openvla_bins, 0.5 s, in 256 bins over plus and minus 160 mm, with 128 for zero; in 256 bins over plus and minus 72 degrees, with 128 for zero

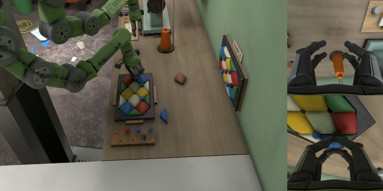R -34 -112 1387, 25 60 76, -62 -50 60, 0, tips 18 -8 145, 18 5 144, -18 7 145, -18 -6 145. L -32 -374 1552, 13 68 72, -1 -73 68, 46, tips 18 31 146, 18 -31 147, -18 -31 146, -18 31 146. Base. Camera 1704, -6 -73 -68

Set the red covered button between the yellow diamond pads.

115 184 55 121 90 96 61 128 116 129 128 143 130 128 143 130 128 113 130 128 128 128 128 128 128 94 128 128 128 128 128 128 128 128 128 128 128 128 128 128 128
